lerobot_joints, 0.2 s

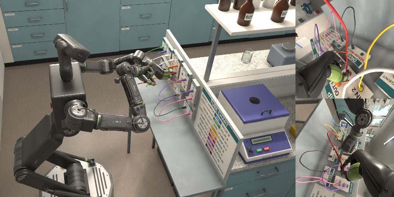R joints 74 9 -49 119 28 -108 -14, 488 -10 275, 70 -37 -61, 45 89 -2, 2, tips 15 35 124, 16 58 125, 7 45 63, -10 43 56, -22 41 51. L joints 56 29 -35 102 45 -62 -82, 641 123 216, 96 10 -25, -2 95 31, 2, tips 15 -34 125, 16 -59 126, 6 -43 74, -10 -40 66, -21 -39 59. Torso joints 370. Base. Camera 2 -1329 1373, 25 71 -66, 96 -27 7
{"right_j1.pos": 74.4, "right_j2.pos": 8.9, "right_j3.pos": -49.0, "right_j4.pos": 118.5, "right_j5.pos": 27.6, "right_j6.pos": -108.4, "right_j7.pos": -13.5, "right_grip.pos": 2, "right_thumb_x.pos": 15.5, "right_thumb_y.pos": 35.0, "right_thumb_z.pos": 124.1, "right_index_x.pos": 15.8, "right_index_y.pos": 58.2, "right_index_z.pos": 125.3, "right_middle_x.pos": 6.8, "right_middle_y.pos": 44.9, "right_middle_z.pos": 62.6, "right_ring_x.pos": -10.4, "right_ring_y.pos": 42.6, "right_ring_z.pos": 56.0, "right_little_x.pos": -21.8, "right_little_y.pos": 41.4, "right_little_z.pos": 50.9, "left_j1.pos": 55.6, "left_j2.pos": 29.0, "left_j3.pos": -34.9, "left_j4.pos": 102.2, "left_j5.pos": 45.0, "left_j6.pos": -62.4, "left_j7.pos": -81.9, "left_grip.pos": 2, "left_thumb_x.pos": 14.9, "left_thumb_y.pos": -34.0, "left_thumb_z.pos": 124.5, "left_index_x.pos": 15.7, "left_index_y.pos": -58.7, "left_index_z.pos": 125.7, "left_middle_x.pos": 6.2, "left_middle_y.pos": -43.5, "left_middle_z.pos": 74.0, "left_ring_x.pos": -10.0, "left_ring_y.pos": -40.1, "left_ring_z.pos": 66.1, "left_little_x.pos": -21.2, "left_little_y.pos": -39.0, "left_little_z.pos": 59.3, "t1.pos": 369.8, "forward.pos": 0.0, "left.pos": 0.0, "turn_left.pos": 0.0}

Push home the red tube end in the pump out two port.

{"right_j1.pos": 74.4, "right_j2.pos": 8.8, "right_j3.pos": -49.0, "right_j4.pos": 118.6, "right_j5.pos": 27.6, "right_j6.pos": -108.4, "right_j7.pos": -13.5, "right_grip.pos": 0, "right_thumb_x.pos": 17.0, "right_thumb_y.pos": 46.9, "right_thumb_z.pos": 120.2, "right_index_x.pos": 17.6, "right_index_y.pos": 45.7, "right_index_z.pos": 121.0, "right_middle_x.pos": 6.8, "right_middle_y.pos": 45.0, "right_middle_z.pos": 62.5, "right_ring_x.pos": -10.6, "right_ring_y.pos": 42.9, "right_ring_z.pos": 55.8, "right_little_x.pos": -21.4, "right_little_y.pos": 41.3, "right_little_z.pos": 51.4, "left_j1.pos": 55.6, "left_j2.pos": 29.0, "left_j3.pos": -34.8, "left_j4.pos": 102.2, "left_j5.pos": 45.0, "left_j6.pos": -62.4, "left_j7.pos": -81.8, "left_grip.pos": 0, "left_thumb_x.pos": 15.4, "left_thumb_y.pos": -38.4, "left_thumb_z.pos": 123.5, "left_index_x.pos": 16.0, "left_index_y.pos": -56.0, "left_index_z.pos": 124.2, "left_middle_x.pos": 6.1, "left_middle_y.pos": -43.6, "left_middle_z.pos": 73.7, "left_ring_x.pos": -10.1, "left_ring_y.pos": -40.2, "left_ring_z.pos": 66.0, "left_little_x.pos": -20.9, "left_little_y.pos": -38.9, "left_little_z.pos": 59.3, "t1.pos": 369.8, "forward.pos": 0.1, "left.pos": 0.0, "turn_left.pos": 0.0}
